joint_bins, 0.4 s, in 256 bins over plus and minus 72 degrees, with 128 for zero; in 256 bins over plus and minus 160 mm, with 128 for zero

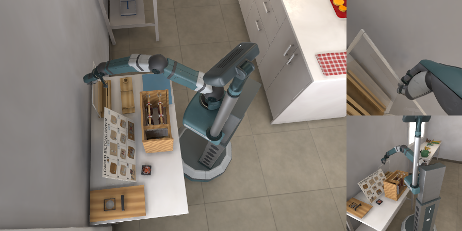R joints -20 58 64 18 -24, 768 264 1017, 19 -19 -96, 77 64 3, 0, tips 15 40 124, 21 52 124, 3 52 125. Torso joints 736. Base. Camera -113 692 2426, 21 -34 -92, -84 -55 1

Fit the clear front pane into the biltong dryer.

128 122 128 134 128 0 128 128 128 128 128 128 128 128 128 128 128 128 128
